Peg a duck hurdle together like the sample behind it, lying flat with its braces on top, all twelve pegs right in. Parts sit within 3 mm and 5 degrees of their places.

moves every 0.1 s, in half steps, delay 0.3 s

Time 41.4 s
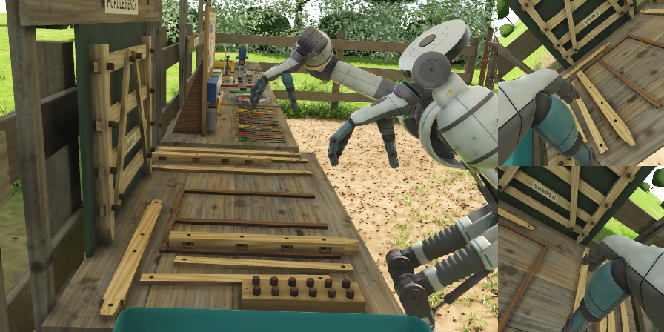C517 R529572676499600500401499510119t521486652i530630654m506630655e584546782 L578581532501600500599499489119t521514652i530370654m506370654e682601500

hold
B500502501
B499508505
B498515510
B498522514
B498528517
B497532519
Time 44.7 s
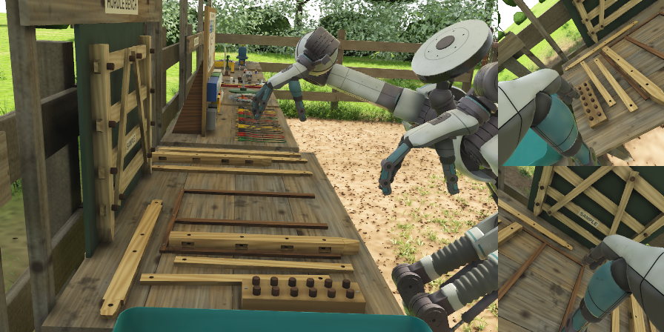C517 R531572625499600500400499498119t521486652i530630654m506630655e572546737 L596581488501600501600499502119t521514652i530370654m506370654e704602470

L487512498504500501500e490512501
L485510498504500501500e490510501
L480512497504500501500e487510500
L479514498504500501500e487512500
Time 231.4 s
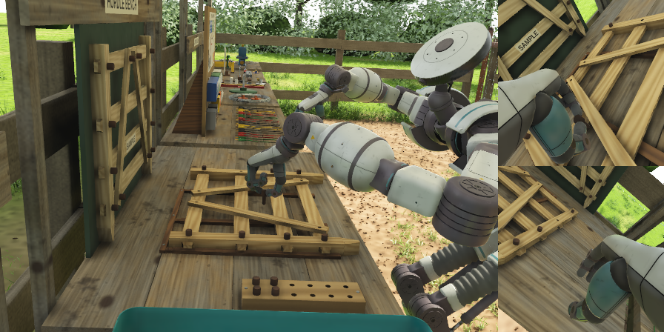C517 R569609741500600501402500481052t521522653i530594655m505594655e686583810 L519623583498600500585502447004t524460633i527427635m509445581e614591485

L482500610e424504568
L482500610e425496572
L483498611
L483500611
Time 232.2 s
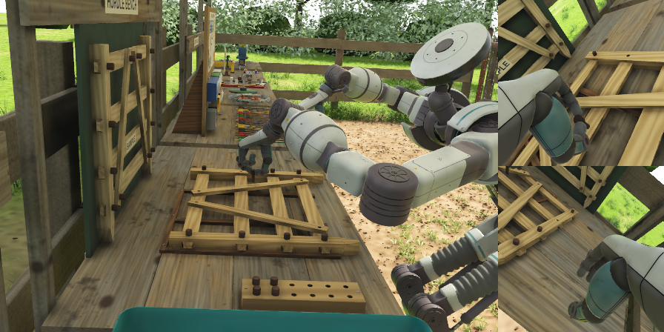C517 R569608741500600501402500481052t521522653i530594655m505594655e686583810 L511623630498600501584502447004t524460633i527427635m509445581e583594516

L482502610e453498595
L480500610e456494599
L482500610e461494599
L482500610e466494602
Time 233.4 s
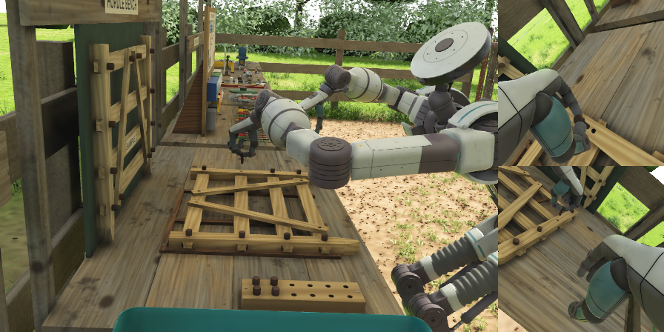C517 R569609741500600501402500481052t521522653i530594655m505594655e686583810 L502627687498600501585502447004t524460633i527427635m509445581e563593564

L498528499
L498532499
L498524499
L500520500
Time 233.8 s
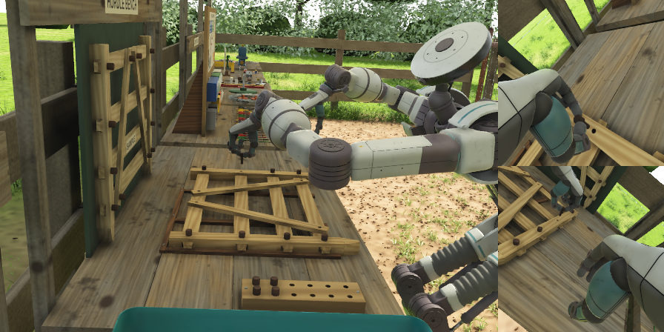C517 R569608741500600501402500481052t521522653i530594655m505594655e686583810 L502629687497600501584503447004t524460633i527427635m509445581e563595564

L500520500
L500522500
L500524500e501506498
L500526500
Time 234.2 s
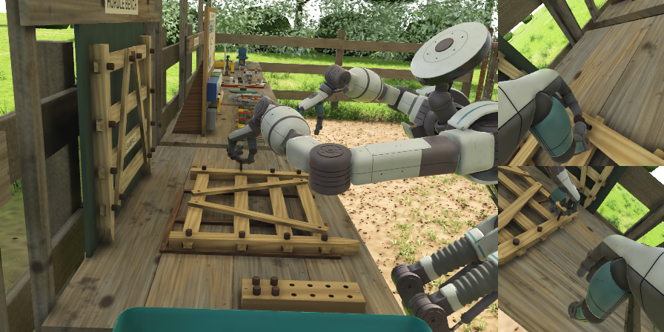C517 R569608741500600501402500481052t521522653i530594655m505594655e686583810 L502634687497600501584503447004t524460633i527427635m509445581e563598564

L500524500
L500516500
hold
hold
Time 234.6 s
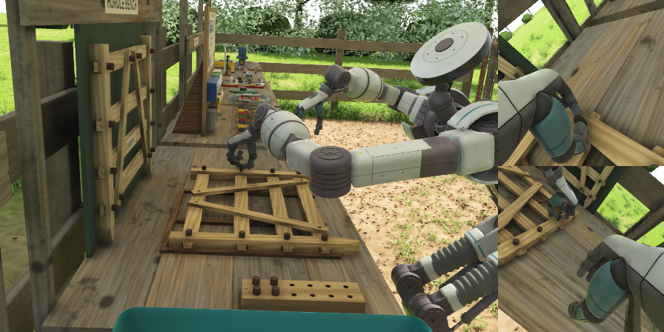C517 R569609741500600501402500481052t521522653i530594655m505594655e686583810 L502639687497600501584503447004t524460633i527427635m509445581e564600564

Lt500498500
Lt500499500i500501500
Lt500501500i500499500
hold
Lt500501500i500499500
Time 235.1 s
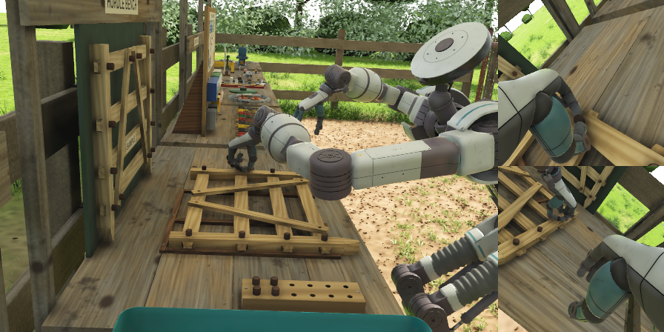C517 R569608741500600501402500481052t521522653i530594655m505594655e686583810 L502640687497600501584503447004t524461633i527427635m509445581e564600564

Lt500501500i500499500
Lt500503500i499497500
Lt500506501i499496500
Lt500504500i499495500m500500502
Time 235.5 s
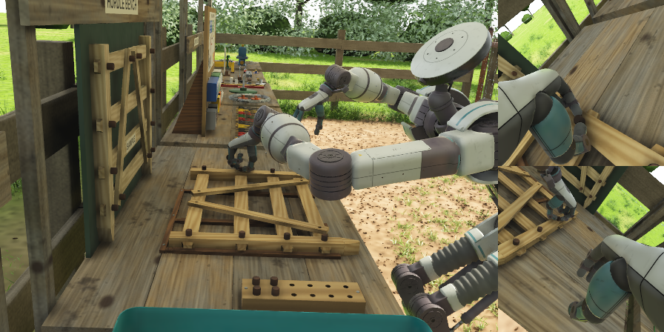C517 R569609741500600501402500481052t521522653i530594655m505594655e686583810 L502640687497600501584503447006t524462633i527426635m509445581e564600564

Lt500501500m500501506
Lt500498500i500497500m500500507
Lm500500507
Li500499500m500500506
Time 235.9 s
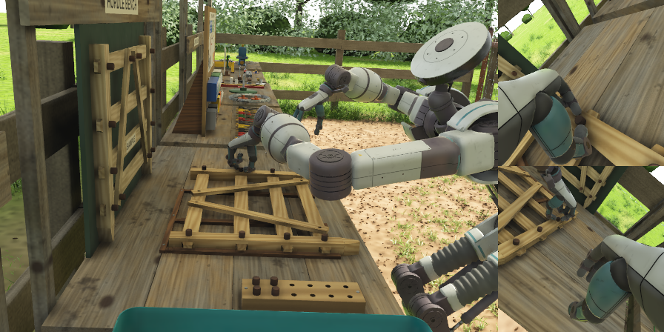C517 R569609741500600501402500481052t521522653i530594655m505594655e686583810 L502640687497600501584503447013t524467633i526421635m509445582e564600564

hold
hold
L501470498m500500501
L501442489
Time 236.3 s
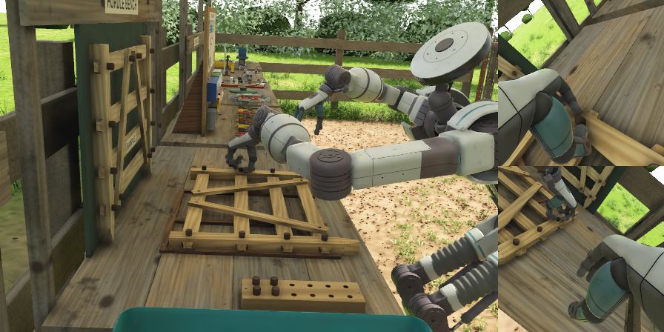C517 R569609741500600501402500481052t521522653i530594655m505594655e686583810 L502640687497600501584503447012t524465633i526419635m509445591e564600564

L505442455e503468460
L510468416e515482423
L509486391e525496403
L512496384e533504401
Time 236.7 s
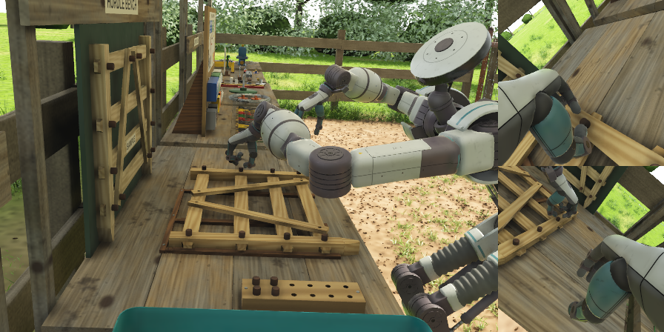C517 R569609741500600501402500481052t521522653i530594655m505594655e686583810 L502634686497600501585503447012t524465633i526419635m509445592e564598563

L512502386e539504399
L513504388e542506404
L512502386e547502405
L512500386e550498408
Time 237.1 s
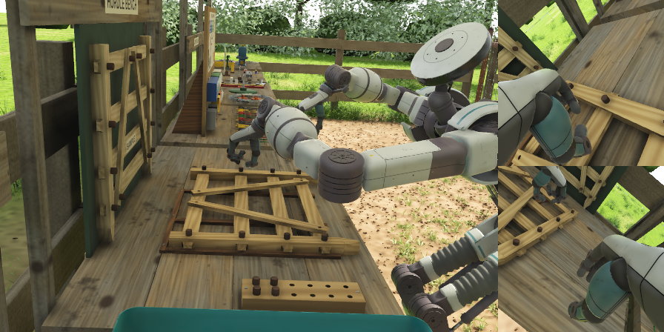C517 R569608741500600501402500481052t521522653i530594655m505594655e686583810 L504630663497600501585504447012t524465633i526419635m509445592e571596539

L512500386e555498411
L513502388e559498416
L513502388e562498419
L513502388e565498422
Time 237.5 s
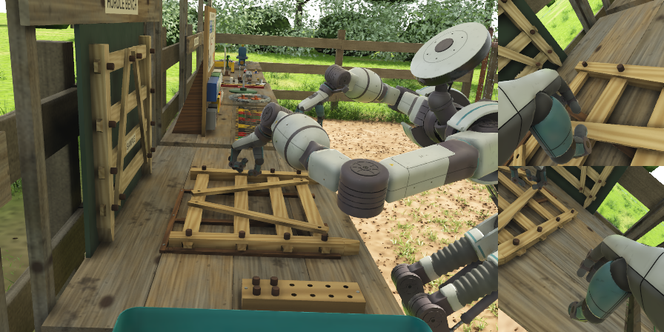C517 R569609741500600500402500481052t521522653i530594655m505594655e686583810 L507630639497600501584503447012t524465633i526419635m509445592e582596518

L512502386e566494426
L512500386e569492430
L513502388e571492435
L513500388e570492442
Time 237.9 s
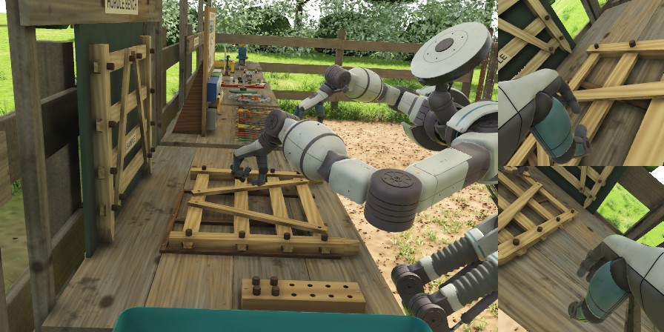C517 R569609741500600500402500481052t521522653i530594655m505594655e686583810 L509630618497600501584503447012t524465633i526419635m509445592e592596505

L513500388e573488443
L513502388
L511502388
L513502388
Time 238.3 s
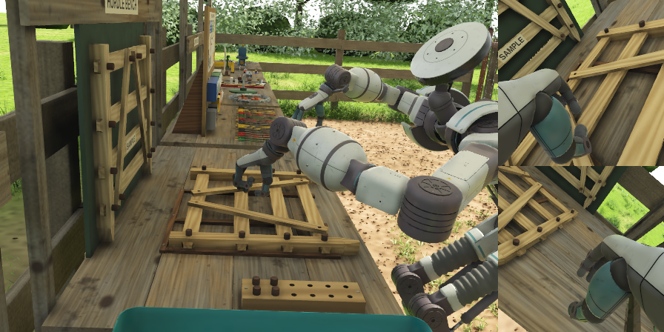C517 R569609741500600500402500481052t521522653i530594655m505594655e686583810 L512630590497600502584503447012t524465633i526419635m509445592e611594487

L513500388
L513500388e565482466
L513502388e566478468
L513500388
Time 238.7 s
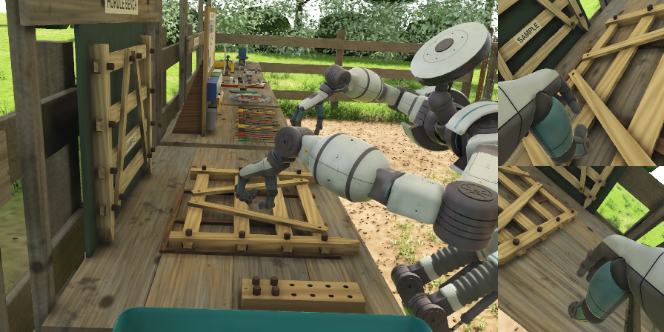C517 R569609741500600500402500481052t521522653i530594655m505594655e686583810 L515631566497600502584503446012t524465633i526419635m509445592e627592478

L513500388498500499500
L513502388
L511502388
L511500388
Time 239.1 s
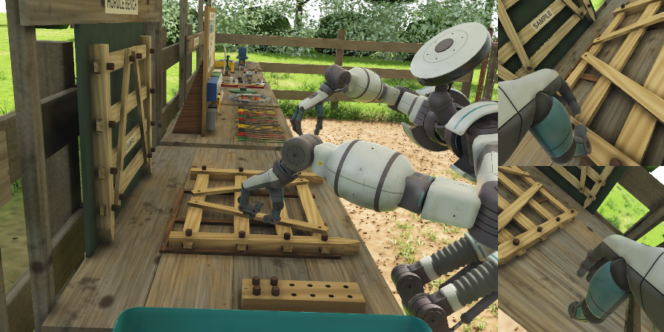C517 R569608741500600500402500481052t521522653i530594655m505594655e686583810 L517631542497600502584503446012t524465633i526419635m509445592e640589472

L513502388
L513500388
L513502388e533488492
L512500386e527488494
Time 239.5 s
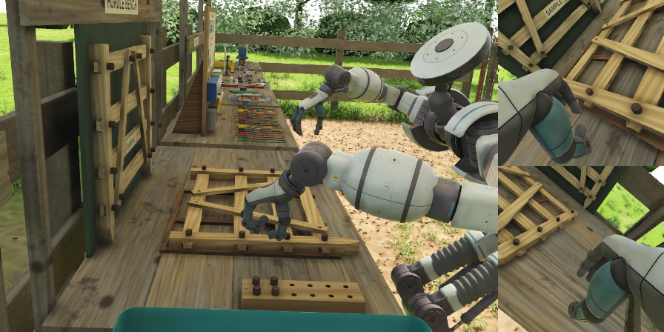C517 R569609741500600501402500481052t521522653i530594655m505594655e686583810 L520631518498600501584503446012t524465633i526419635m509445592e650587469

L513500388e517488495
L512502392
L511500409
L507500431
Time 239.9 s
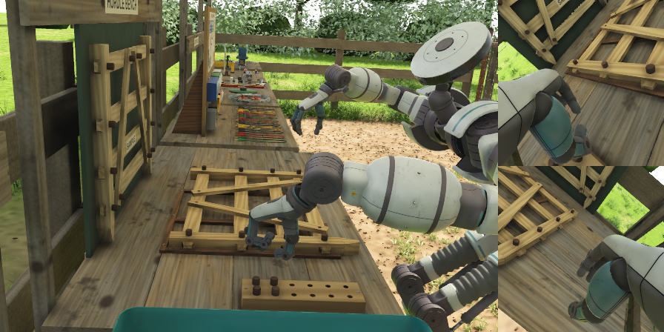C517 R569608741500600501402500481052t521522653i530594655m505594655e686583810 L522631494498600501584503446012t524465633i526419635m509445592e656585467

L504500463
L501502489
hold
hold
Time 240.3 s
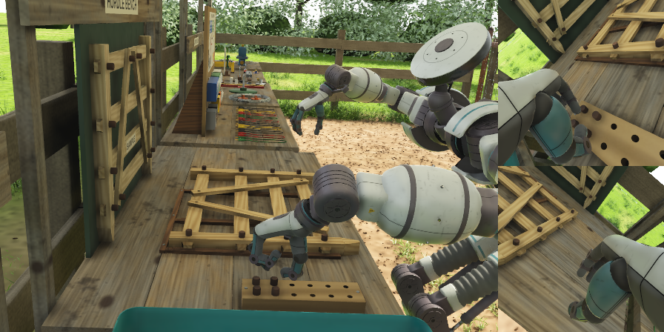C517 R569608741500600501402500481052t521522653i530594655m505594655e686583810 L524631476498600501584503446012t524465633i526419635m509445592e657585467

L500516500
L500530500
L500538500
L500534500
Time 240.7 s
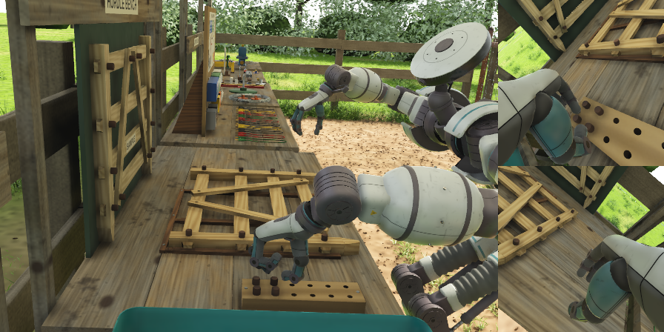C517 R569609741500600501402500481052t521522653i530594655m505594655e686583810 L524632476498600501584502446012t524465633i526419635m509445592e657585467

L500532500
L500526500
L500516500
hold
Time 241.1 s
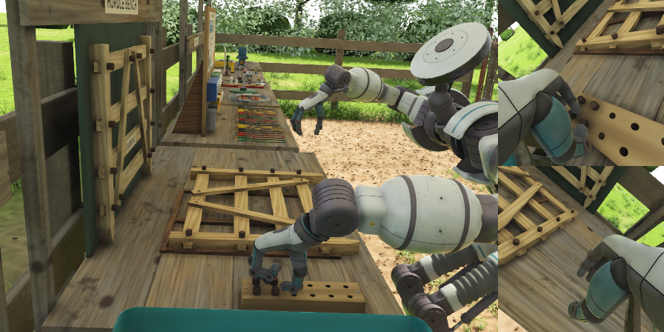C517 R569609741500600501402500481052t521522653i530594655m505594655e686583810 L524639476498600501584502446012t524465633i526419635m509445592e657587467

hold
Lt500499500i500501500
Lt500495500i500505500
hold
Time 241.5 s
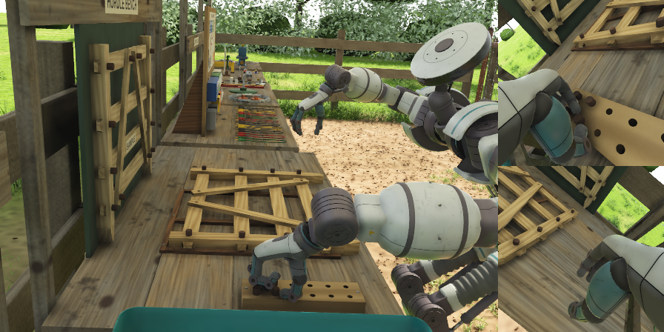C517 R569609741500600501402500481052t521522653i530594655m505594655e686583810 L524642476498600501584502446012t524465633i526419635m509445592e657587467

Li500505500
Li500505500
Lt500498500
Lt500502499i500500499
Lt500499498i500501498m500500498
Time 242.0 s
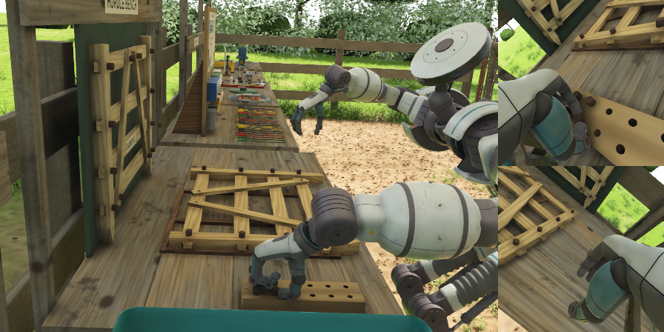C517 R569609741500600501402500481052t521522653i530594655m505594655e686583810 L524642476498600501584502446005t524460634i527425635m509445592e657587467

Lt501499498m500501496
Lt501496499i501503500
Lm500500496
Li500503500m500500496
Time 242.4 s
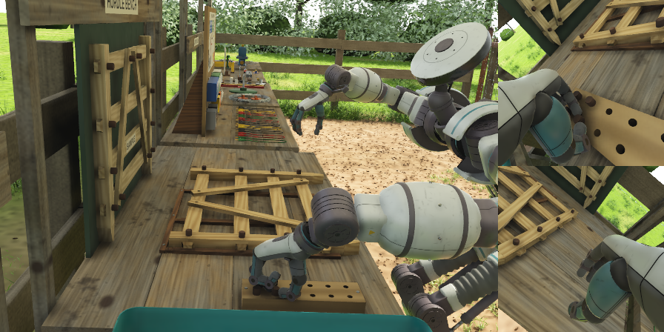C517 R569609741500600501402500481052t521522653i530594655m505594655e686583810 L524642476498600501584502446004t524460632i527426634m509446591e657587467

Li500504499m500500496
L500496500m500500496
L500480500t500497499m500500496
L500460500m500499497
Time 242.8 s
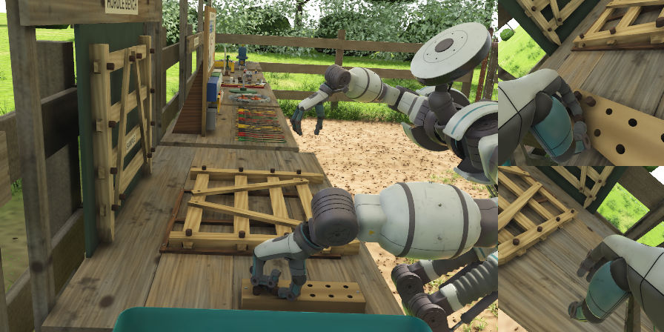C517 R569609741500600501402500481052t521522653i530594655m505594655e686583810 L524642476498600501584502446003t524460633i527427635m509446585e657587467

L501442502
L502434506
L504434528
L508444556
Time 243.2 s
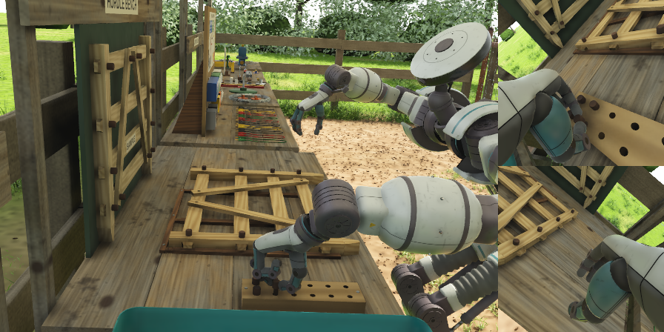C517 R569609741500600501402500481052t521522653i530594655m505594655e686583810 L524635476498600501584502446003t524460633i527427635m509445581e657586467

L512466584
L518488603e513488496
L520500611e516490497
L519498613e506494498
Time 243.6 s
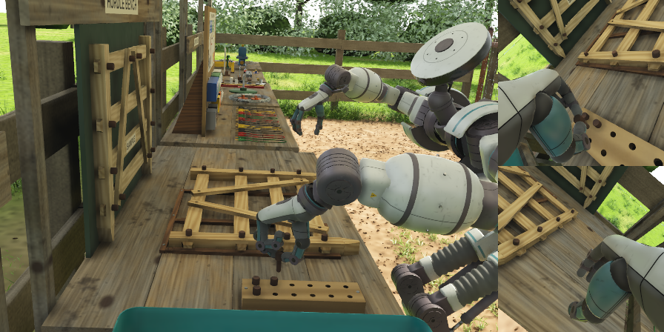C517 R569608741500600501402500481052t521522653i530594655m505594655e686583810 L526623487498600501584502446003t524460633i527427635m509445581e659584467

L519502613
L519502613
L518500611
L518500611
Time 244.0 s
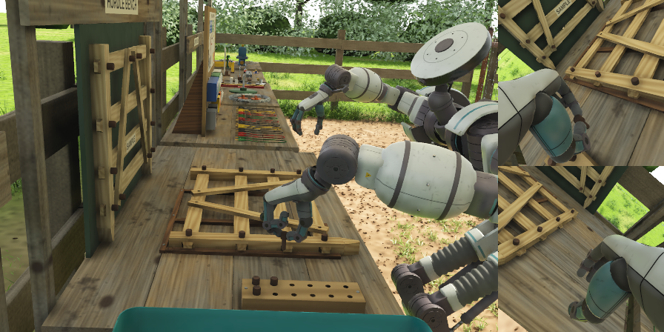C517 R569609741500600501402500481052t521522653i530594655m505594655e686583810 L530623511498600500585502447003t524460633i527427635m509445581e660583466

L518500611
L519500613
L517500614
L518500611e455506511
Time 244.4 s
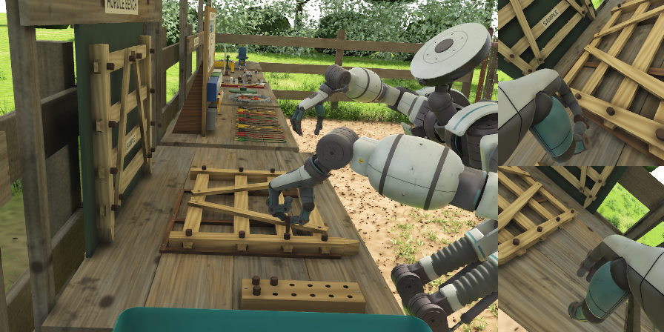C517 R569608741500600501402500481052t521522653i530594655m505594655e686583810 L535623535498600500585502447003t524460633i527427635m509445581e656584467

L518500611e446506516
L519500613e442510517
L519502613502500499500e432514524
L519500613e429514527
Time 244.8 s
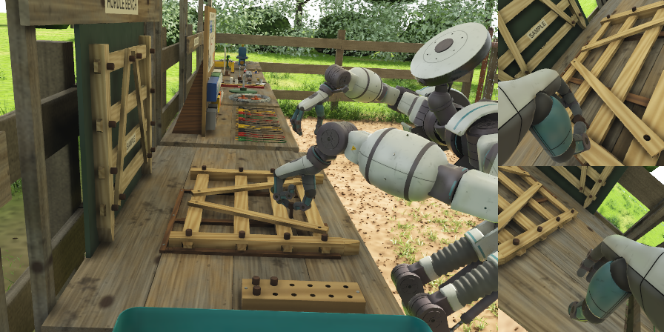C517 R569608741500600501402500481052t521522653i530594655m505594655e686583810 L539623559498600500585502447003t524460633i527427635m509445581e647586470

L519500613e422516533
L518500611e418514539
L518500611e412514547
L519500613e411514551
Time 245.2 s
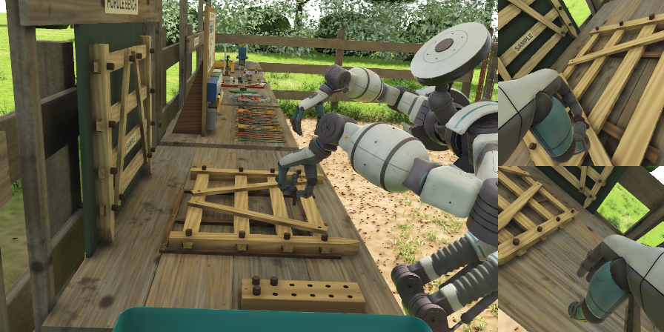C517 R569608741500600501402500481052t521522653i530594655m505594655e686583810 L543623583498600501585502447003t524460633i527427635m509445581e631589476

L519498613e407512561
L518500611e407512567
L518502611e408510575
L519500613e409508581
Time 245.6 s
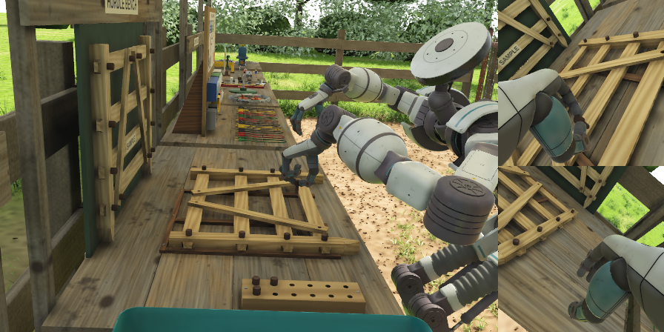C517 R569608741500600501402500481052t521522653i530594655m505594655e686583810 L547623607498600501585502447003t524460633i527427635m509445581e612592487

L519498613e410506591
L519500613e415506594
L519500613e419504601
L519500613e425502606
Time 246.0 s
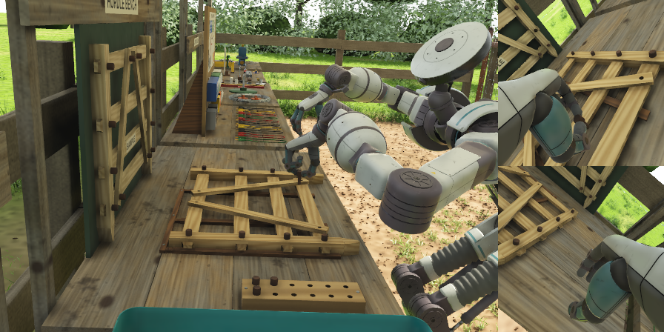C517 R569609741500600501402500481052t521522653i530594655m505594655e686583810 L551623631498600500585502447003t524460633i527427635m509445581e592594504

L519500613e432500608
L519502607e441498605
L516514583
L510524553
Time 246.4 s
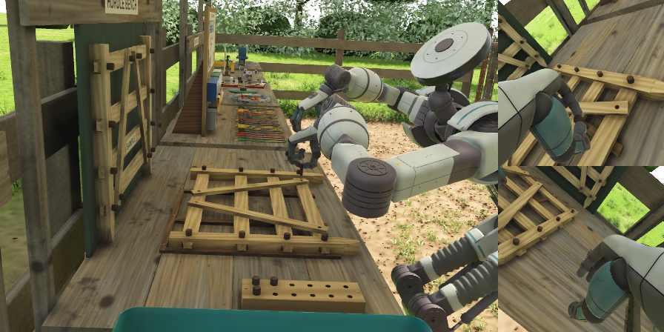C517 R569608741500600501402500481052t521522653i530594655m505594655e686583810 L555623655498600500585502447003t524460633i527427635m509445581e576594527

L503518524
hold
hold
hold
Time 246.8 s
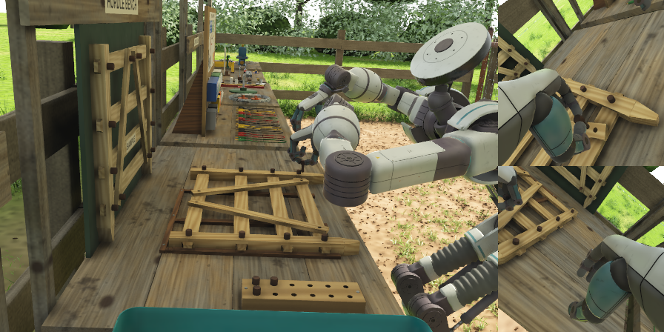C517 R569609741500600501402500481052t521522653i530594655m505594655e686583810 L558627668498600500585502447003t524460633i527427635m509445581e570596540

L500514500
L498528499
L498532499
L498526501
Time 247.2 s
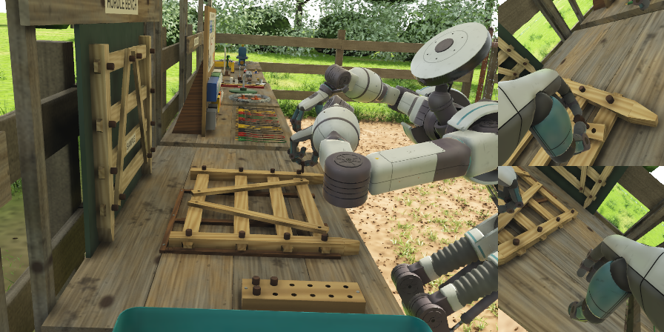C517 R569608741500600501402500481052t521522653i530594655m505594655e686583810 L558627668498600500585502447003t524460633i527427635m509445581e570597540

L500520500
L500518500
L500520500e503504497
L500524500
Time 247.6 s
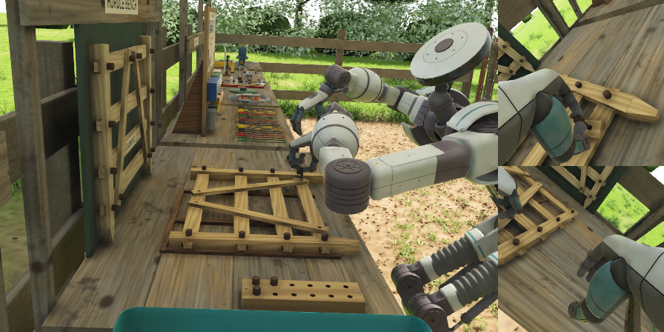C517 R569609741500600501402500481052t521522653i530594655m505594655e686583810 L557633668498600501585502447003t524460633i527427635m509445581e571601539

L500526500
L501528502
L501516502
hold
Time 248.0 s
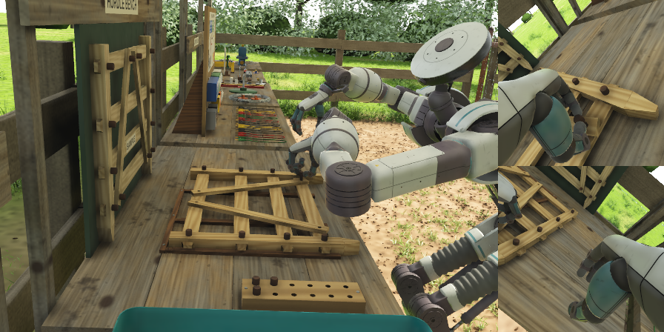C517 R569608741500600501402500481052t521522653i530594655m505594655e686583810 L557637668498600501585502447003t524460633i527427635m509445581e572602539

L500500500
L500500500
Lt501498500
Lt500499500i500501500
